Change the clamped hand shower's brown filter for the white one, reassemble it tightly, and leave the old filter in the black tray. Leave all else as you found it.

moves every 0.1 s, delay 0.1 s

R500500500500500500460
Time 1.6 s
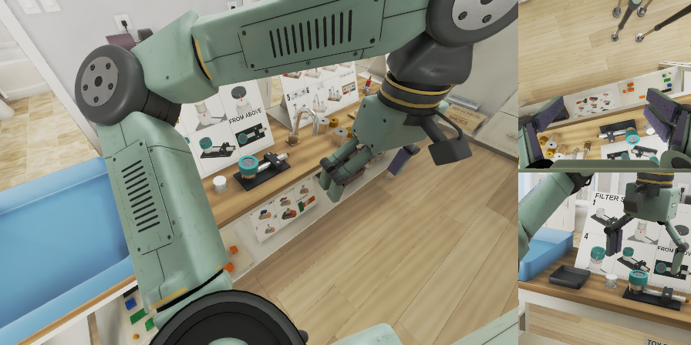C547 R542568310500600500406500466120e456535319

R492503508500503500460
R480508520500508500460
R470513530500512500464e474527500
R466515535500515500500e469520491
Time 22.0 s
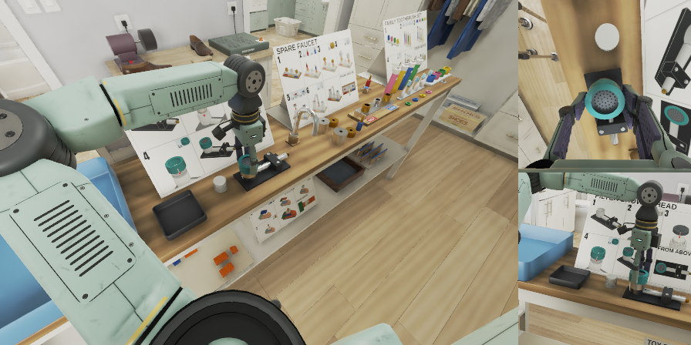C547 R491607362500600500456500590056e427542298

R499499500500501500511
R499498500500506500500
R499498500500525500500
R500499500500544500500
R501500500500555500500
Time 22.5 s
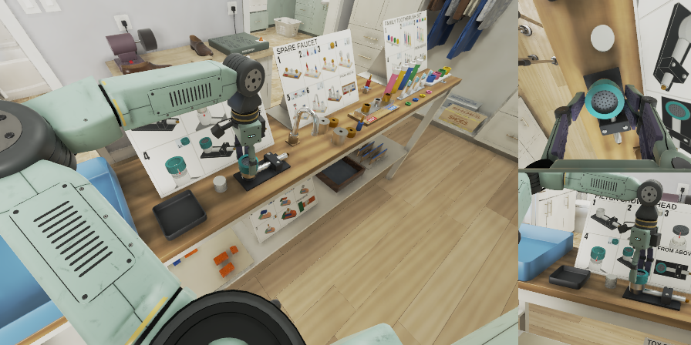C547 R491606362500600500470500595067e426543298

R501501500500557500500
R500500500500557501500e497520507
R500500500500556501500
R500501500500556500500
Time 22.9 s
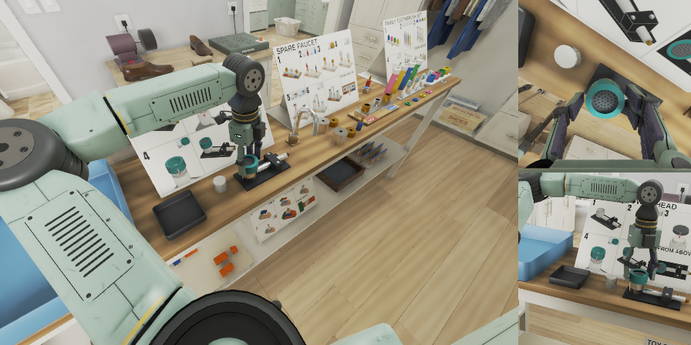C547 R491606362500600500549500587067e425550301

R500501500500555500500
R500500500500556500500
R500500500500557500500
R500500501500557500500
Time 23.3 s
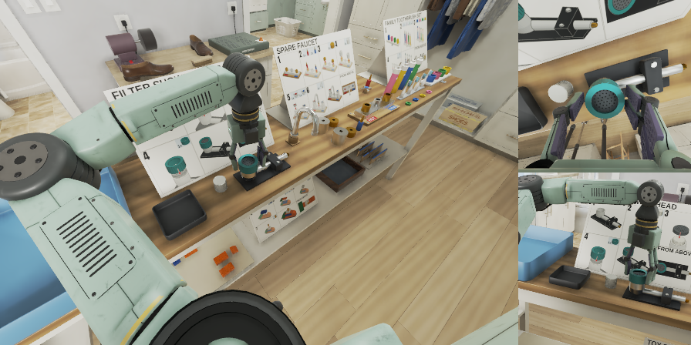C547 R491606362500600500597500524067e424557303

R500501500500556500500e500505502
R500500500500556500500e499499499
R500500500500557500500
R500500500500557500500e500504501
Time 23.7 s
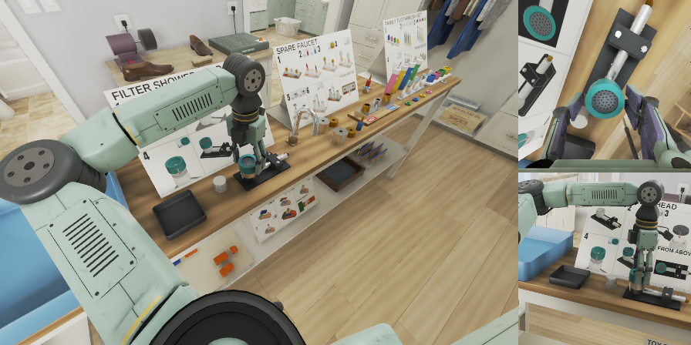C547 R491606362500600500583500444067e424560303

R500501500500556500500e499497498
R500500500500557500500
R500500500500556500500
R500501500500557500500e500497499
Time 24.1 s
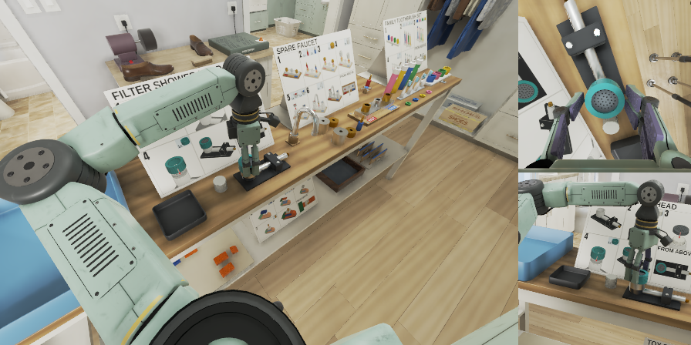C547 R491607362500600500515500401067e424560304

R500500500500557500500e499494497
R500499500500556500500
R500500500500557500500e500501500
R500501500500557500500e500494498
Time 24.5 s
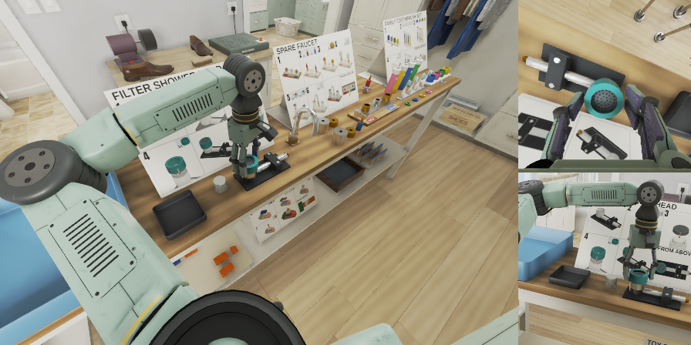C547 R491606362500600500438500422067e424561304

R500500500500557500500
R500500500500556500500e500506502
R500501500500557500500e500497499
R500500500500557500500
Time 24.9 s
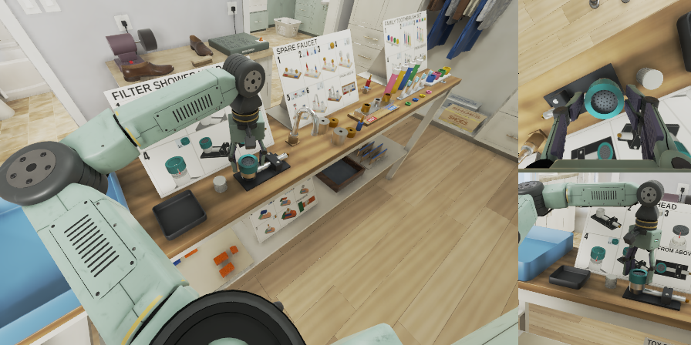C547 R491607362500600500400500493067e424561304

R500499500500554500479
R500501500500536500500
R500500500500515500500
R501500500500501500500
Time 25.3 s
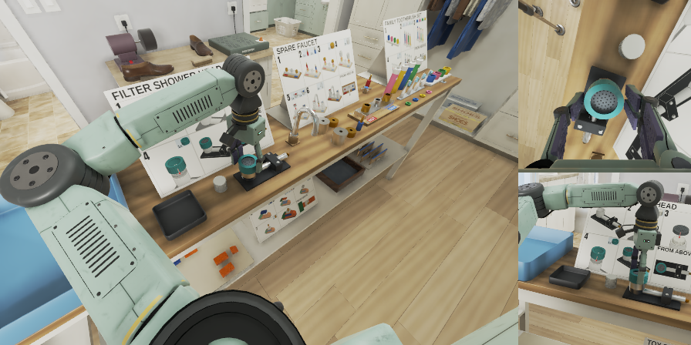C547 R491607362500600500420500560063e423562304

R500500501500492500500
R500500501500473500500
R500500501500455500500
R499500501500446500500
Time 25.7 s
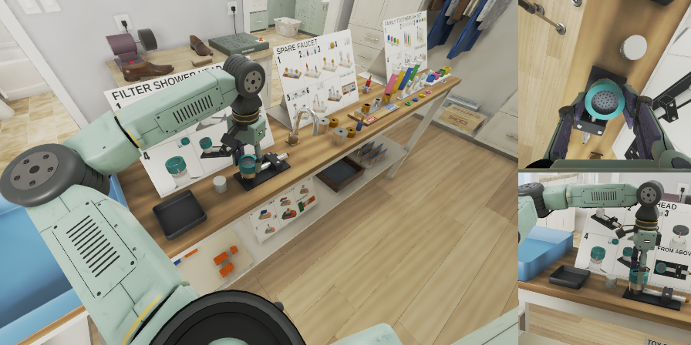C547 R491607362500600500413500549056e424562304

R499500501500445500500
R499500501500444500500e502482495
R499500500500444500500
R499500500500445500500
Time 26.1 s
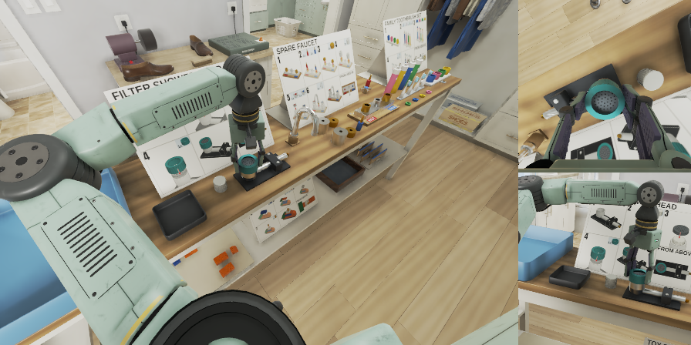C547 R491607362500600500404500472056e424556302

R499500500500443500500
R499500500500444500500
R499500500500444500500e502492498
R499500500500444500500e500498499
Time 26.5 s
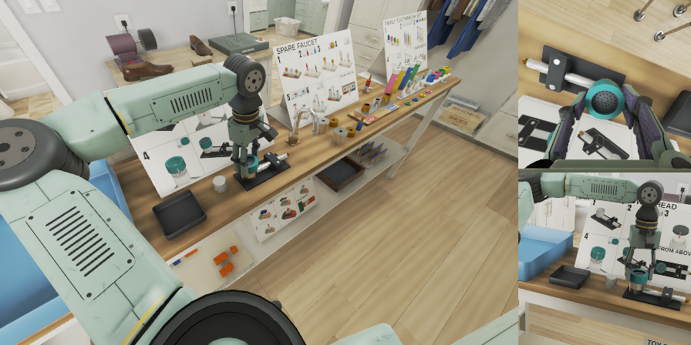C547 R491607362500600500453500412056e425549300

R499500500500445500500e500499500
R499500500500445500500e499503501
R499499500500444500500
R499499500500446500500e501499500
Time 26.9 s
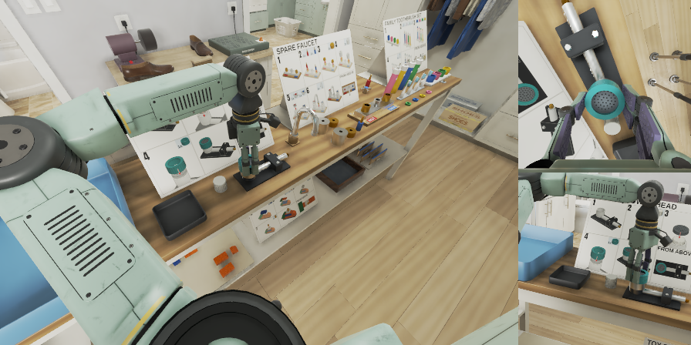C547 R491607362500600500532500405056e425549300

R499499500500446500500e500501500
R500498500500445500500e500500500
R500498500500444500500e500502501
R500498500500445500500
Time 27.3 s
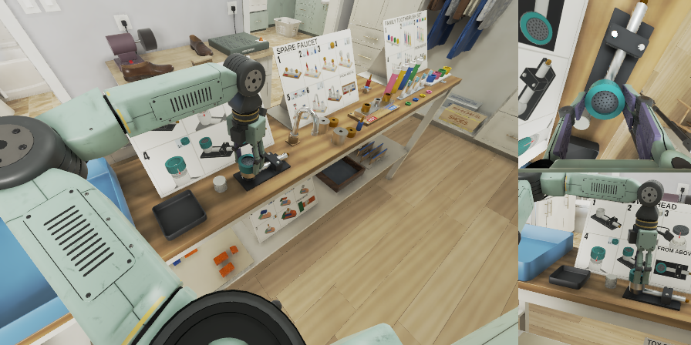C547 R491606362500600500590500457056e425548300

R500499500500448500500e501496499
R500499500500467500500
hold
R500500500500498500500
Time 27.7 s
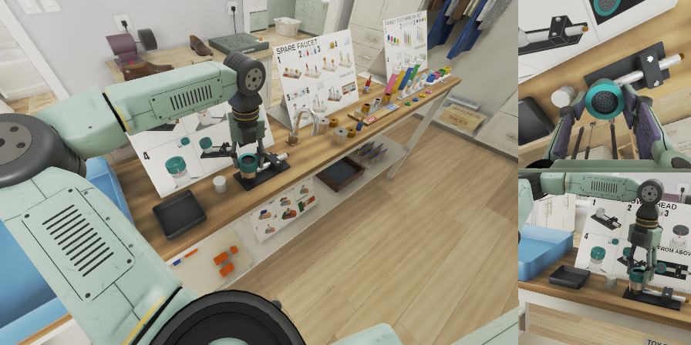C547 R491606362500600500597500523056e425547300

hold
R500500499
R500499499500501500500
R500489500500504500500
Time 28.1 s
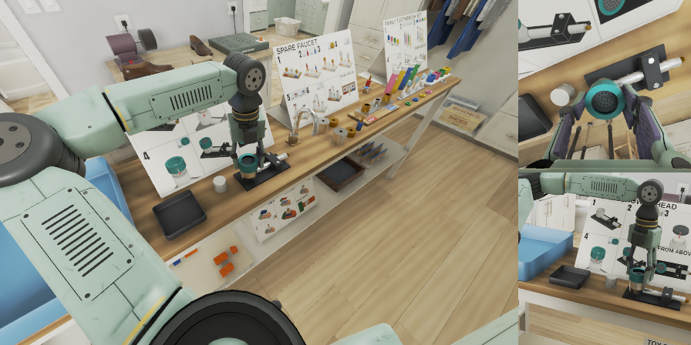C547 R491606362500600500597500525056e425547300

R499478500500508500500
R497473496500512500500
R492476491499515500500
R486486485499518500500e489504487
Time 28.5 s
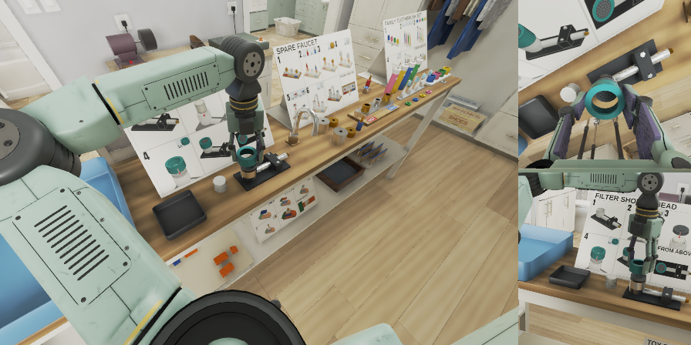C547 R490597361500600501599500512056e426545298

R481497480500519500500e483511482
R479505476500519500500
R479506476500519500500
R479507476499519500500
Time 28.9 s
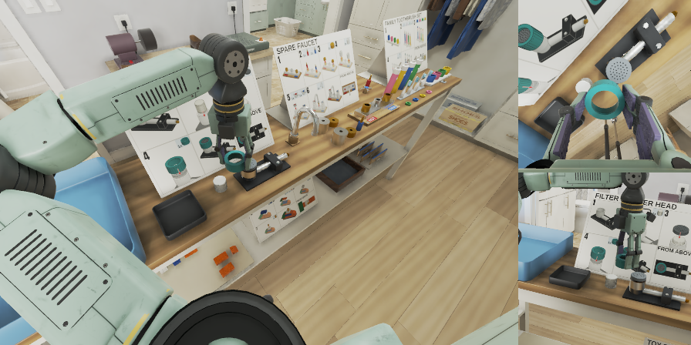C547 R482596352500600501599500484056e419548291

R478508476499519500500
R479510476499519500500
R481514478500519500500
R485524483500517501500e490508477
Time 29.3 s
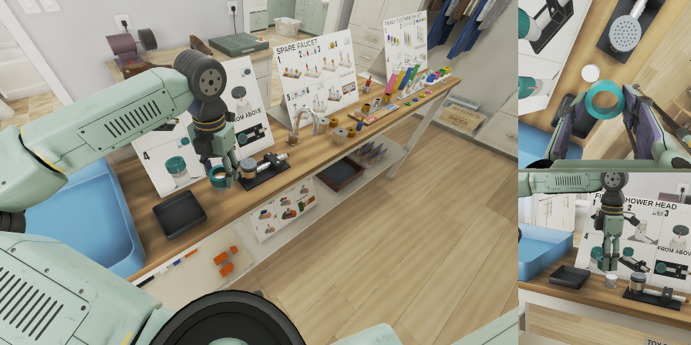C547 R473600342501600500590500457056e412555280

R490534489499515501500e493505483
R495535495499511500500e495510492
R498531498500508499500
R500523499500505500500
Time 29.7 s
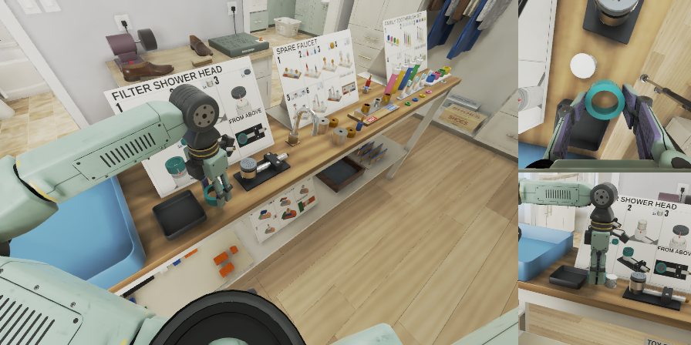C547 R469613338500600499580500440056e408559273

R500515500500503500500
R500509501501502500500
R500506500500501500513
hold
